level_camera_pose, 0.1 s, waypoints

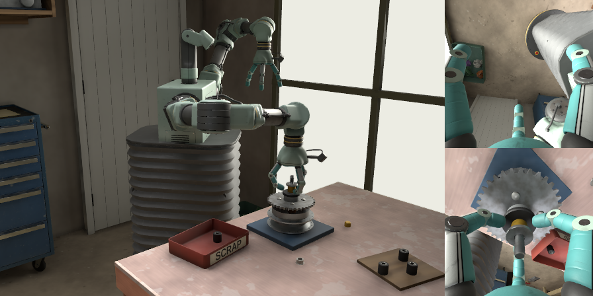R 217 497 1331, 0 100 0, -68 0 -73, 43, tips 0 -30 133, 26 15 133, -26 15 133. L 176 238 1947, 0 100 0, -17 0 -99, 142, tips 0 82 147, 71 -41 147, -71 -41 147. Base. Camera 636, 0 26 97, 100 0 0
R554624583500600500432500427043t500500500i500500500m500500500 L544560737500600500483500401142t500500500i500500500m500500500 B500500500

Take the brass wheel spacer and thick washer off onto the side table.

R554624583500600500433500426024t500514500i490494500m511494500 B501501500
